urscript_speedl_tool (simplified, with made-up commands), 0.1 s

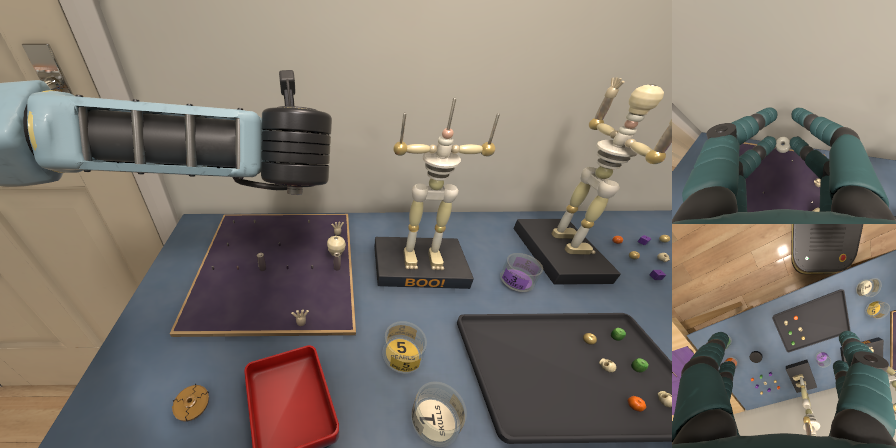R 375 105 127, 0 100 0, -94 0 34, 112, tips 19 -66 131, 19 66 131, -19 66 131, -19 -66 131. L -71 221 492, -15 41 90, 99 0 16, 14, tips 19 15 131, 19 -15 131, -19 -16 132, -19 15 131. Base. Head 20 37. Camera 403, 0 61 80, 100 0 0

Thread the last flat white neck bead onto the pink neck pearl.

right: speedl(in_tool([0.000, 0.000, 0.000, 0.00, 0.00, 0.00]), a=5)
right: rq_move(0)
right: set_thumb([0.000, 0.000, 0.000])
right: set_index([0.000, 0.000, 0.000])
right: set_middle([0.000, 0.000, 0.000])
right: set_ring([0.000, 0.000, 0.000])
left: speedl(in_tool([0.091, 0.116, -0.179, -0.18, -0.01, 0.08]), a=5)
left: rq_move(223)
left: set_thumb([0.000, 0.000, 0.000])
left: set_index([0.000, 0.000, 0.000])
left: set_middle([0.000, 0.000, 0.000])
left: set_ring([0.000, 0.000, 0.000])
set_base([0.000, 0.000, 0.00])
set_head([0.00, 0.00])
